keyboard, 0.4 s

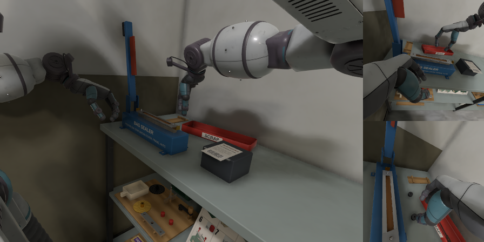R 30 194 822, -1 100 1, -6 -1 100, 43, tips 21 24 154, 33 86 155, 9 87 154. L -255 227 737, 53 70 -47, -58 -11 -81, 30, tips 21 -33 153, 30 -83 155, 6 -83 155. Base. Camera 334, 3 29 96, 99 -10 0

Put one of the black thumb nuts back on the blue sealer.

R> d15 f54 w1 q15 l1 x7 thumb 0 0 -1 index 0 -1 0 middle 0 -1 0
